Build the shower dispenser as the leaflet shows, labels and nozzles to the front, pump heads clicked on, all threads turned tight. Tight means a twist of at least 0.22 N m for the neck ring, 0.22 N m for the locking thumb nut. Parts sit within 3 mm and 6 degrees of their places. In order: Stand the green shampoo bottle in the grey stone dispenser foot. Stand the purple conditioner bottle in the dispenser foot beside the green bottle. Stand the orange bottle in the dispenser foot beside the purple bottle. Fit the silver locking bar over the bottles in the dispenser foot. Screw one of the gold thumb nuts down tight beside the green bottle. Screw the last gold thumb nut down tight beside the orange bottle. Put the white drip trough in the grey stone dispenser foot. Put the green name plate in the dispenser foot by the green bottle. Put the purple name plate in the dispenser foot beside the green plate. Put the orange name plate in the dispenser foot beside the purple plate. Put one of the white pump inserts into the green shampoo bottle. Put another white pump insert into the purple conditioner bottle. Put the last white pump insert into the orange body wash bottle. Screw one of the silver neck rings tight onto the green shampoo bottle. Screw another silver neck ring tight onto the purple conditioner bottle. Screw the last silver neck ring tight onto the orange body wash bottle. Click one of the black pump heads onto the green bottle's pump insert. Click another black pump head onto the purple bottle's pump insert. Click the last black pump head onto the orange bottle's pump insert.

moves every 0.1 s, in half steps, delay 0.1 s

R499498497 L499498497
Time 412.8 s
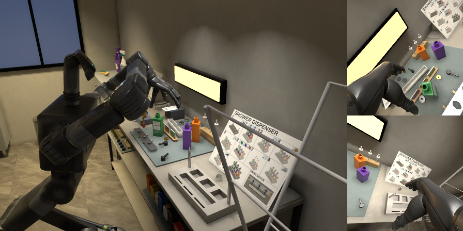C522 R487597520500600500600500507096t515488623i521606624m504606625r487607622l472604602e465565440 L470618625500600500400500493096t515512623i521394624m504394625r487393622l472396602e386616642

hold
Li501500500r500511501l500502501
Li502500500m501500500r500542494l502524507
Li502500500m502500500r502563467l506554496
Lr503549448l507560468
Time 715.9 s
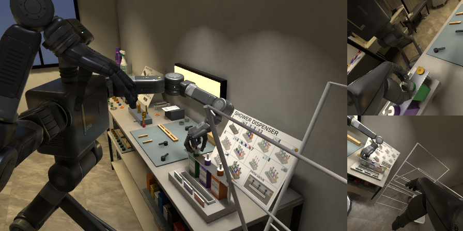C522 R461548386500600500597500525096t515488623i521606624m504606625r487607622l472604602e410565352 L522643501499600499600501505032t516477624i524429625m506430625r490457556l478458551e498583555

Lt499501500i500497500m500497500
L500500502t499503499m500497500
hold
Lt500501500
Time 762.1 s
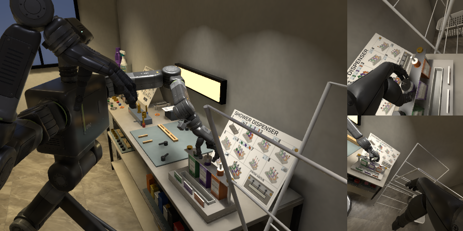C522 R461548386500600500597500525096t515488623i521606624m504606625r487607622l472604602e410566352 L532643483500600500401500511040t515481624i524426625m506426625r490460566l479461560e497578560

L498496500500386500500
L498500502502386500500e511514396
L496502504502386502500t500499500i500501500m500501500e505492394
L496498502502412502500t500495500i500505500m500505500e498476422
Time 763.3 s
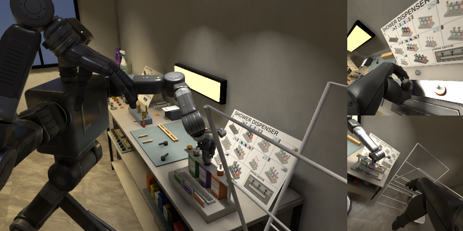C522 R461548386500600500597500525096t515488623i521606624m504606625r487607622l472604602e409565352 L532642482500600500445500417027t516474624i524432625m506431625r490460563l479461557e499577537

L500498504500596500500t500482495m500510497
L498498504500610500500t499483495i499509497r500500497l500500498e492472588
L498498504498614500500i499510497r500499497l500500498
L498500502498614500500t499481495l500500498
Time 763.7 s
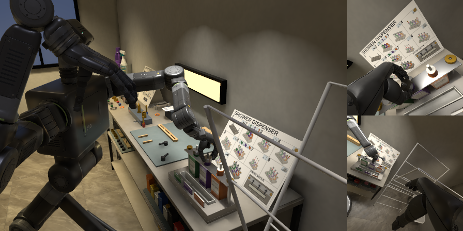C522 R461547386500600500597500525096t515488623i521606624m504606625r487607622l472604602e409565352 L532642483500600501404500473028t516474624i524432625m506431625r490460560l479461554e497571554

L498500502500612500500t499480494r500499498l500499498e478496595
L500498502500602500500r500499498
L500498502498590500500l500499499e482484549
L500498504498584502500t500481495r500499499l500499499
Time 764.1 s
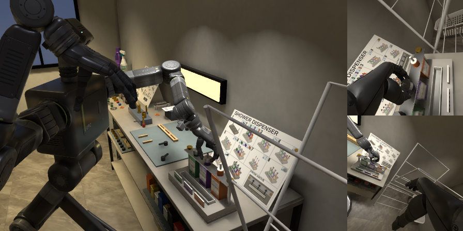C522 R461548386500600500597500525096t515488623i521606624m504606625r487607622l472604602e410566352 L532643483500600502413499549028t515474624i524432625m506431625r490459557l479460552e493569569

L500498504498574502500e491484520
L502498502498564500500
L502498502498558500500r499499499
L502498502498560500500e502548510
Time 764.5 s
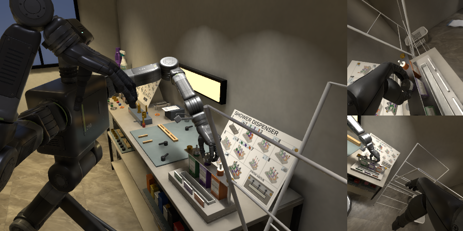C522 R461548386500600500597500525096t515488623i521606624m504606625r487607622l472604602e410565352 L532643483500600501448499586028t515475624i524433625m506431625r490458556l478459551e492569572

L502498502500566500500e504576506
L500498502500572500500e506588492
L500498502498578500500t500482495i499508498m500509497e509588472
L500498502498590500500e515576445
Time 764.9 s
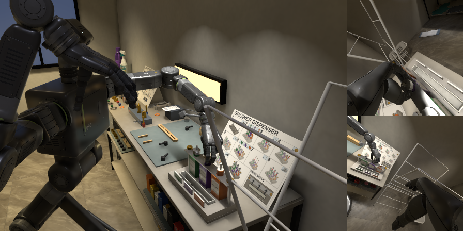C522 R461548386500600500597500525096t515488623i521606624m504606625r487607622l472604602e410565352 L532643483500600501495499600028t515475624i524433625m506431625r490457556l478459551e493586571

L500500500500604500500
L498500500500612500500
L498498498500610500500t500486497i499506499m500507498
L498498498500578500500t500495499i500502499m500502499
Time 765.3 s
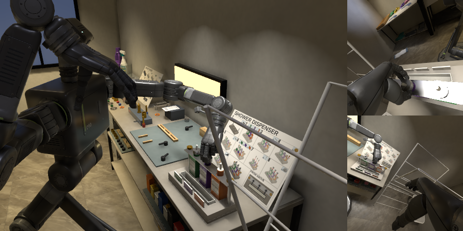C522 R461548386500600500597500525096t515488623i521606624m504606625r487607622l472604602e410565352 L532643483500600499565501576028t515475624i524433625m506431625r490457556l478459551e497592550

L498498500502542500500t500501500i500499500m500499500
L498498502502518498500i500499500m500498500
Lt498501500i500498500m500498500
Lt499501500i500497500m500497500
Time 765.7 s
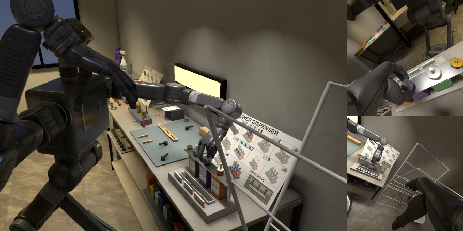C522 R461548386500600500597500525096t515488623i521606624m504606625r487607622l472604602e410565352 L532643483500600499584501555032t516477624i524431625m506429625r490457556l478459551e498591544

Lt499504500i500496500m500496500
Lm500498500
Lm500499500
Lr500501502l500501502
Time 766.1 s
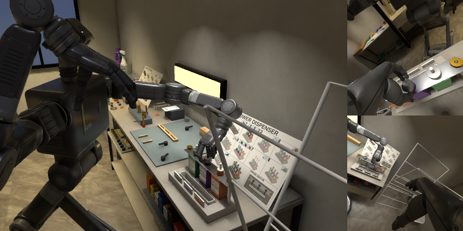C522 R461548386500600500597500525096t515488623i521606624m504606625r487607622l472604602e409565352 L532643482500600500584500555039t515481624i524427625m506426625r490457556l478459551e498591544

L500498502500486500500i500499500r501503503l500501504
L500498502500460500500i499499500m500499500r500502506l500501503e498498546
L498500504500430500500r500501504l501501505
L498498506500404500500
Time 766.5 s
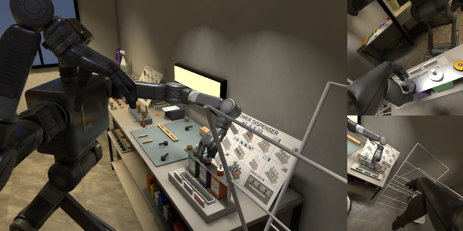C522 R461548386500600500597500525096t515488623i521606624m504606625r487607622l472604602e410565352 L532643482500600500571500570040t515481624i524426625m506425625r490460561l478460555e497591553

L498496504498396500500i500499500r500500502l501501504e475496605
L498496502498398498500r500500502l500500502
L498496500498408498500r500500502e481466565
L498498500498416500500r500500502
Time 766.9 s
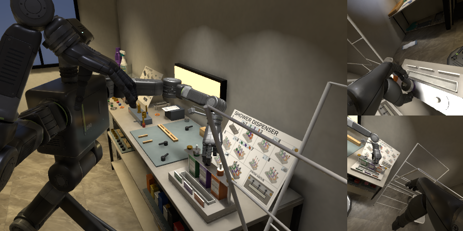C522 R461548386500600500597500525096t515488623i521606624m504606625r487607622l472604602e410565352 L532643483500600501507499600041t515481624i524425625m506425625r490460564l478461559e493588571

L498496502498424500500r500500502
L496498502498430500500e493460520
L498498502498430500500
L498498502498430500500
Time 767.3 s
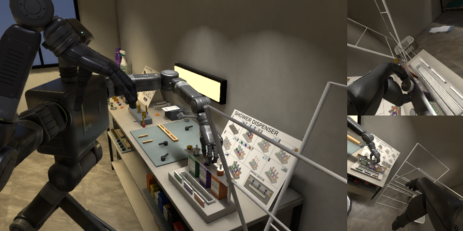C522 R461548386500600500597500525096t515488623i521606624m504606625r487607622l472604602e410565352 L532643483500600501454499589041t515481624i524425625m506425625r490460566l478461559e491580575

L498498500500428500500
L498498500500418500500
L500498500500408498500e518504455
L500498500500398498500
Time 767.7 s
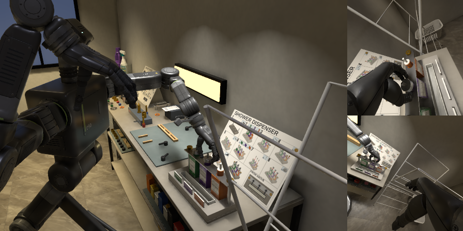C522 R461548386500600500597500525096t515488623i521606624m504606625r487607622l472604602e410565352 L532643483500600500413499550041t515481624i524425625m506425625r490460566l478461559e493580570

L500498500500392500500e526506415
L500498500500388500500
L500498502502386500500e519514397
L498500502502386502500e513508394
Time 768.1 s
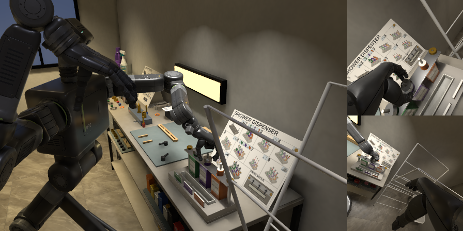C522 R461548386500600500597500525096t515488623i521606624m504606625r487607622l472604602e410565352 L532643482500600499404500473041t515481624i524425625m506425625r490460566l478461559e498583552

L496500502502384502500e507482392
L496498502502406500500t500495500i500504500m500505500e502472410
L496494502502440500500e499478442
L496498502500472502500t500495500i500504500m500505500e497484474
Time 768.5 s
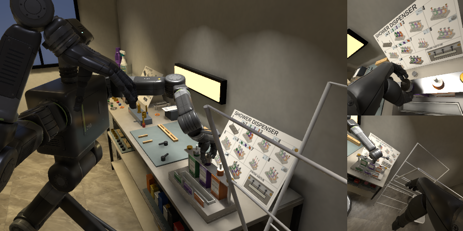C522 R461548386500600500597500525096t515488623i521606624m504606625r487607622l472604602e410565352 L532643482501600500446501416036t515479624i524427625m506428625r490460566l478461559e499579535

Lt500496500i500504500m500505500
L498498504500498500500t500499500i500504500m500499500
Lt500493499i500502500m500503499
L498498500500514500500t502478493i499508498m500510496r500499498l501500498e500488506
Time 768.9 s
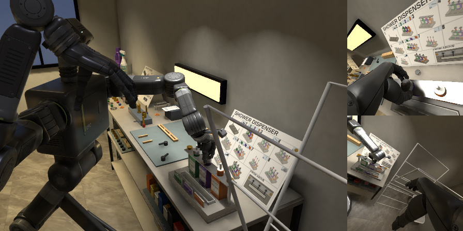C522 R461548386500600500597500525096t515488623i521606624m504606625r487607622l472604602e410565352 L532643483500600500453500412032t515477625i524431625m506429625r490460566l478461559e499578534

L500498500500538500500t502475492i499510497m500512496r500500497
L500498504500566500500t501480494i499509498r500500497l501500497
L498498504500590500500i499510498r500500497e499476570
L498498504500608500500t500483495r500500497l501500498
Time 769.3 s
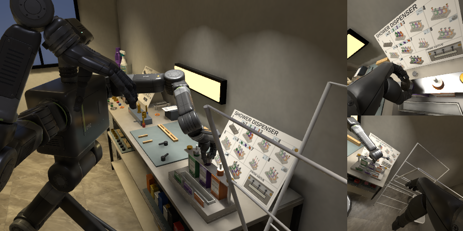C522 R461548386500600500597500525096t515488623i521606624m504606625r487607622l472604602e410565352 L532643482500600501426501433028t516474624i524431625m507430625r490460563l479461557e499574543

L498498504500614500500t500482495m499511497r500500497l500500498
L500498504500614500500t500481495r500500497l500500498
L500498502498612502500t500480494l500500498e478494595
L500498502498608502500r500499498l500499498
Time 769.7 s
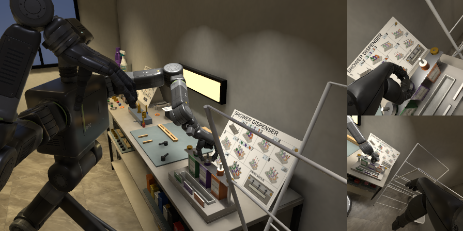C522 R461548386500600500597500525096t515488623i521606624m504606625r487607622l472604602e410565352 L532643483500600501400500510028t516474624i524432625m506431625r490460559l479461554e495571563

L500498502498594500500t500481495i499508498m500510497r500499498l500499498
L500498504498586500500t500483495m500509497e484492539
L500498504498576500500t500483496i499507498r500499499l500499499
L502498502498568500500t500484496l500499499
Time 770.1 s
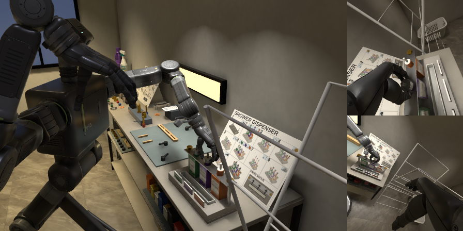C522 R461548386500600500597500525096t515488623i521606624m504606625r487607622l472604602e410565352 L532643483500600501430499571028t516474624i524432625m506431625r490459557l478459552e492570572

L502498502500564500500t500486496i499506498m500508497r499499499
L502498502500564500500t499489497i499504499m500506498r499499499e502542504
L502498500500568500500t499488497i499505499r500499499e504574500
L500498502498572500500t500486497e504586490
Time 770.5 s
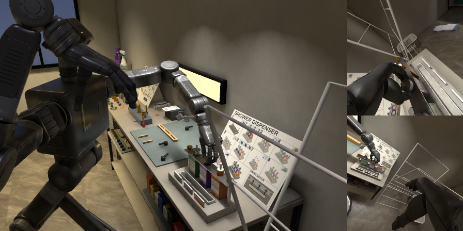C522 R461548386500600500597500525096t515488623i521606624m504606625r487607622l472604602e410565352 L532643483500600501470499595029t516475624i524432625m506431625r490458556l478459551e492578573

L500498502498576500500t500481495i499508498m500508497r500499500e507584470
L500498500500592500500t500479494i499509498m500510497e515570439
L500500500500608500500t500479494
L500500498500614500500
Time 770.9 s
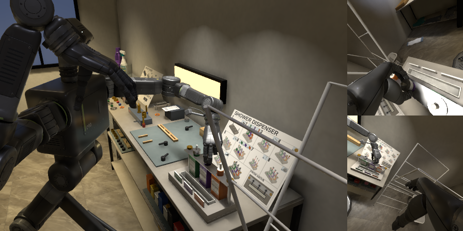C522 R461548386500600500597500525096t515488623i521606624m504606625r487607622l472604602e410565352 L532643483500600500530500595028t516475624i524432625m506431625r490457556l478459551e495592562

L498498498500608500500t500486497i499506499m500507498
L498498498502576500500t500496499i500502499m500502499
L498498498502542500500t499500500i500499500m500499500
Lt498501500i500499500m500498500
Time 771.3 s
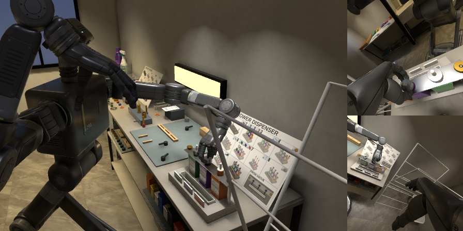C522 R461548386500600500597500525096t515488623i521606624m504606625r487607622l472604602e410565352 L532643483500600499581501558030t518476624i524431625m506431625r490457556l478459551e498592544

Lt498501500i500498500m500498500
Lt499501500i500498500m500497500
Lt499504500i500496500m500496500r500501502l500501501
Lr500503503l500501503
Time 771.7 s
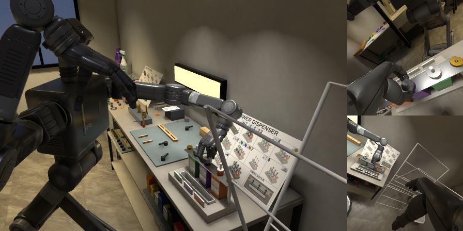C522 R461548386500600500597500525096t515488623i521606624m504606625r487607622l472604602e410565352 L532643482500600499584501555035t516479625i524429625m506428625r490457556l478459551e498592543

Lm500498500r500502506
L498498504i500499500r500501505l501501505
L498498504500484500500t499500500e499496522
L498498504500458500500r500500502l500500503
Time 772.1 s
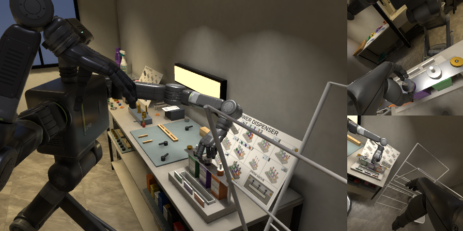C522 R461548386500600500597500525096t515488623i521606624m504606625r487607622l472604602e410565352 L532643482500600500583500556041t516482625i524426625m506426625r490460562l478460556e498592545

L500498504500428498500r500500502l500500502
L500498504500402498500r500500502l500500502e481506605
L498498504498396500500r500500502
L496498502496400500500e476482587
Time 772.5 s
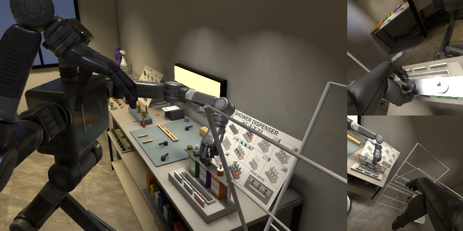C522 R461548386500600500597500525096t515488623i521606624m504606625r487607622l472604602e410565352 L532643483501600501539499592041t515481625i524426625m506425625r490460565l478460559e494592564

L498498502498406500500l501501501
L498496502498416500500e486466545
L498498502498424500500
L498496502498428498500e495460518
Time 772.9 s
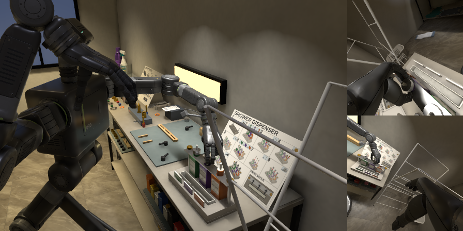C522 R461548386500600500597500525096t515488623i521606624m504606625r487607622l472604602e410565352 L532643483500600501476499597041t515481625i524426625m506425625r490460566l479461560e491586575

L496498500500428500500
L498498502500428500500
L498498500498426500500
L500498500498414500500
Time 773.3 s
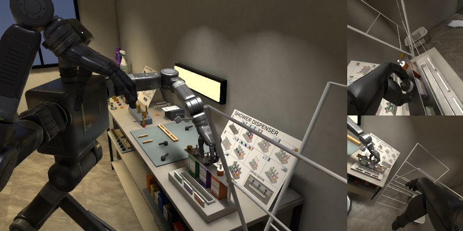C522 R461548386500600500597500525096t515488623i521606624m504606625r487607622l472604602e410565352 L532643483500600501430499571041t515481625i524426625m506425625r490460566l479461560e492582574

L500498500500402500500e520506449
L500498500500392500500
L500498500500388498500e526506409
L498500502502386500500
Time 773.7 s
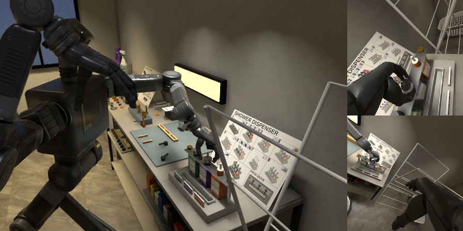C522 R461548386500600500597500525096t515488623i521606624m504606625r487607622l472604602e410565352 L532643483500600499400500507041t515481625i524426625m506425625r490460566l479461560e496584561

L498498502502384500500e517514395
L496500502502384502500e511492394
L496500502502390502500t500497500i500501500m500502500e505462398
L498496502502416500500t500494500i500505500m500505500e500454422
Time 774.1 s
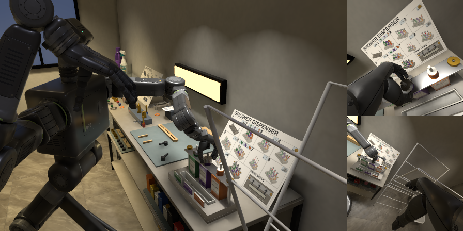C522 R461548386500600500597500525096t515488623i521606624m504606625r487607622l472604602e410565352 L532643483500600500428500431041t515481625i524426625m506426625r490460566l479461560e499582540

L498496502502450500500t500494500m500505500e498468450
L498496502500478502500t500495500i500505500m500505500
Lt500496499i500501500m500502499
Lt502484495i499506498m500507497r500500498l500499498
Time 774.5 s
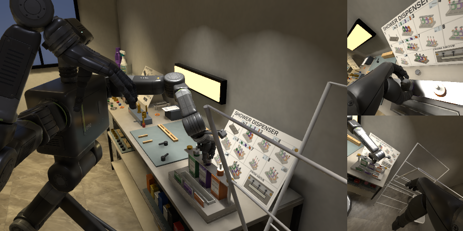C522 R461548386500600500597500525096t515488623i521606624m504606625r487607622l472604602e410565352 L532643483500600500454500411031t515477625i524430625m506430626r490460566l479461560e499578533

L498498502500502500500t503473491i498512497m499512495r500500497l500500497
L498498502500520500500t503474491m499513495r500500497l501500497
L498498502500546500500t502474491i498514496m500514495r500500497l501500497
L498498504500576500500t502475492r500500497e502476550
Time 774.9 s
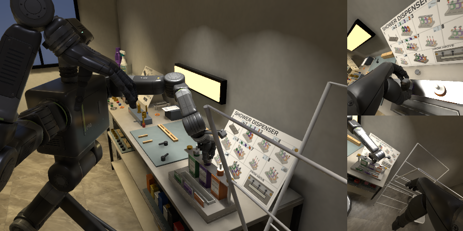C522 R461548386500600500597500525096t515488623i521606624m504606625r487607622l472604602e410565352 L532643482500600500445500416028t516473624i524430625m505431625r490460563l479461557e499577536

L500498504500598500500t501476492r500500497l500500498
L500496504500610500500t500477493i498512497m500512496r500500497l500500498
L498496504498614500500t500478493i498511497m500511496l500500498
L498498502498614500500t500480494i499510498m500510497r500499498l500499498
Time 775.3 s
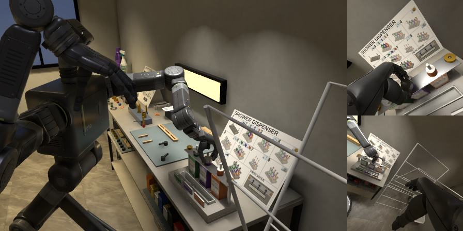C522 R461548386500600500597500525096t515488623i521606624m504606625r487607622l472604602e410565352 L532643483500600501404500473028t516474624i524431625m506431625r490460559l479461554e497573554

L500498502500614500500t500481495r500499498e476492595
L500498502498604500500i499510498l500499499
L500498502498594500500t499482495i498509498m500509497r499499499l500499499
L500498502498582500500t499483495i498508498e486492533
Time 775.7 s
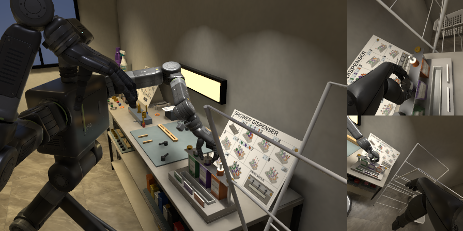C522 R461548386500600500597500525096t515488623i521606624m504606625r487607622l472604602e410565352 L532644483500600501414500550028t516474624i524431625m506431625r490459557l479460552e493572570

L500498502498572500500t499484496m500508498r500499499l500499499
L502498502498566500500t499485496i499507498r500499499
L502498502500562500500r500498499
L502498502500562500500
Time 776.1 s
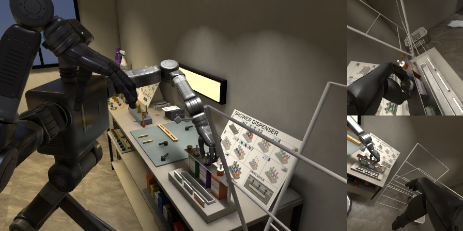C522 R461548386500600500597500525096t515488623i521606624m504606625r487607622l472604602e410566352 L532644483500600501450500587028t515475624i524431625m506431625r490458556l478458551e492572573

L500498502500568500500m500507497e504566498
L500498500500572500500e505584488
L500498500498578500500t500484495e507584468
L500498500500592500500t500482495i499508498m500508497
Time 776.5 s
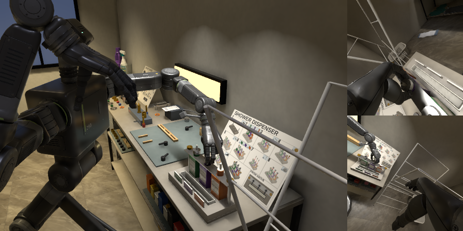C522 R461548386500600500597500525096t515488623i521606624m504606625r487607622l472604602e410565352 L532644483501600501498499600029t515475624i524431625m506431625r490457556l478458551e493587570

L498498500500606500500t500481494
L498498500500614502500t500479494i499510498m500510497
L498498498500604502500t500486497i499506499m500507498
L496496498502574500500t500497500i500502500m500502500
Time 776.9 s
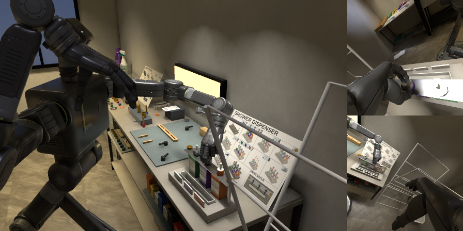C522 R461548386500600500597500525096t515488623i521606624m504606625r487607622l472604602e409565352 L532644483500600499567501574028t516474624i524431625m506431625r490457556l478458551e498591549

L496496500502540500500t499501500i500499500m500499500
Lt498501500i500498500m500498500
Lt498501500i499498500m500497500
Lt499501500i500497500m500497500
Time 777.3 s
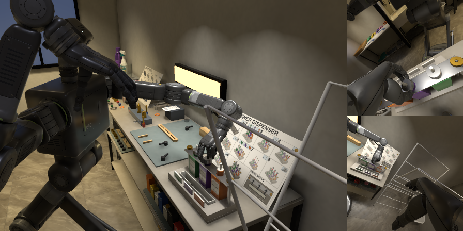C522 R461548386500600500597500525096t515488623i521606624m504606625r487607622l472604602e409565352 L532643482500600499584501555033t516477625i524430625m506430625r490457556l478458551e498591543

Lt499503500m500496500
Lt500503499
hold
Lt500501500i500499500r500502502l500501502
